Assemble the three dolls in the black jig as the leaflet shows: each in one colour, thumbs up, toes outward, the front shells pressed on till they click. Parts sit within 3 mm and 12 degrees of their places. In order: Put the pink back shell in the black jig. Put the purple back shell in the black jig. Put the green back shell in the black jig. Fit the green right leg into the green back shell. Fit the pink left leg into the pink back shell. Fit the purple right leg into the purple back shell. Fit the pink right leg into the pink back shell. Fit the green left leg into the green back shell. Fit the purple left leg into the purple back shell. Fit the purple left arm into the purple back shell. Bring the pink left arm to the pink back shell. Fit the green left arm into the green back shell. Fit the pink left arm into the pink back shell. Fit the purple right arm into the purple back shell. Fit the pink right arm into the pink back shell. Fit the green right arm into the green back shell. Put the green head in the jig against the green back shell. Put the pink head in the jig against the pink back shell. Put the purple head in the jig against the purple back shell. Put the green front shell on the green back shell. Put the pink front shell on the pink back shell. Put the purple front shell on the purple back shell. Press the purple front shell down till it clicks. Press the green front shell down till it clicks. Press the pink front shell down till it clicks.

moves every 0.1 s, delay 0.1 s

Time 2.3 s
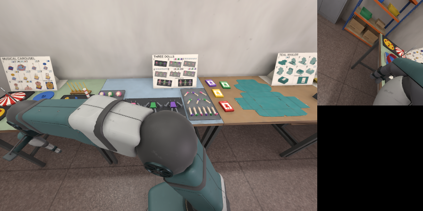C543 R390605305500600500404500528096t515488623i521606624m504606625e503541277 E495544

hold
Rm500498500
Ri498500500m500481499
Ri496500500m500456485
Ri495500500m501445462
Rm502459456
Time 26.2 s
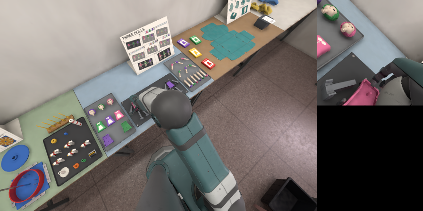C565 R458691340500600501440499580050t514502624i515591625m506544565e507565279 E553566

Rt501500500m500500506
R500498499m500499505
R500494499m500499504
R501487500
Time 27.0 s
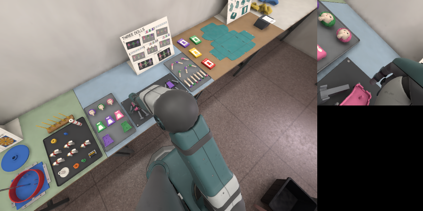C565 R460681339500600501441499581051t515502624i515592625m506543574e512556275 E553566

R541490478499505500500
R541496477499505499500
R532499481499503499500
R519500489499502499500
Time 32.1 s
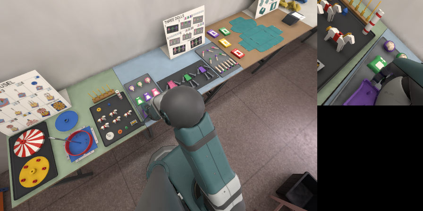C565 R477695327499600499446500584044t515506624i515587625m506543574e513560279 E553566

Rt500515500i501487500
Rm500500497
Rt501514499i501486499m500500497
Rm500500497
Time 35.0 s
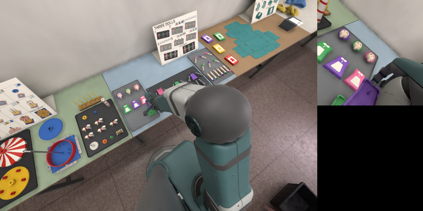C565 R485674335499600500453500588042t515508624i515585625m506544563e527546272 E553566

B572501507
B574501507
B576501505
B577500504
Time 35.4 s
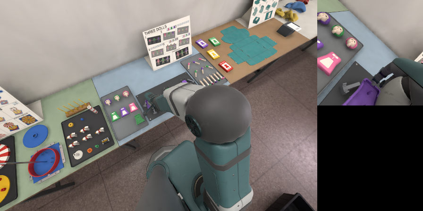C565 R485674335499600500453500588042t515508624i515585625m506544563e527546273 E553566

B578500505
B577500506
B575501507
B573501507
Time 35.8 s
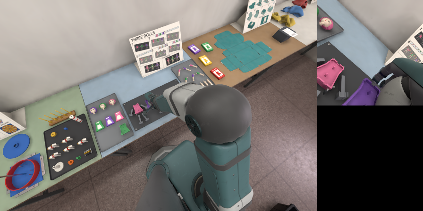C565 R485674334499600500453500588042t515508624i515585625m506544563e527546272 E553566

B570501505
B567500503
B563500504
B558500505
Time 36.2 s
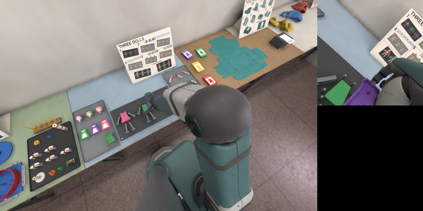C565 R485674334499600500453500588042t515508624i515585625m506544563e526546272 E553566

B552500505
B546500504
Rt502515499 B540500504
B533500503
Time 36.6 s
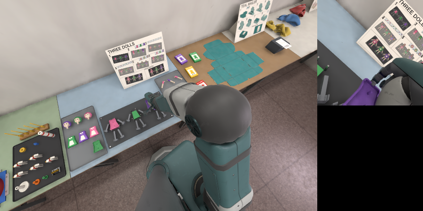C565 R485674334499600500453500588042t515508624i515585625m506544563e525546271 E553566

B526500502
B518500501
B511500501
hold
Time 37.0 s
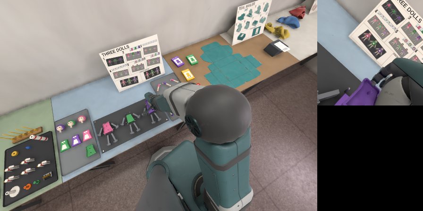C565 R485674334499600500453500588042t516508624i515585625m506544563e524546270 E553566

hold
hold
R497508498499500500500t500514499
R494517497497500500500
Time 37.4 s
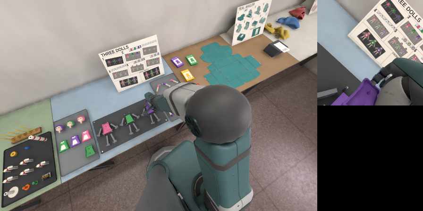C565 R485674335499600500453500588042t516508624i515585625m506544563e524547271 E553566

R493526497497500500500
R494529497497501500500
R497525498
R499516499
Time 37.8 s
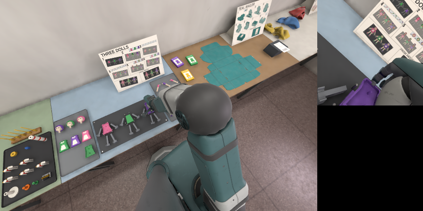C565 R482684333499600495454504589042t516508624i515585625m506544563e519553276 E553566

R500508499
hold
hold
hold
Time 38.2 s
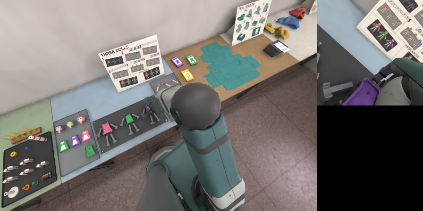C565 R482687333499600495454504589042t516508624i515585625m506544563e518555278 E553566

R500502500
R501504500500499499500
R501507501
R501508501
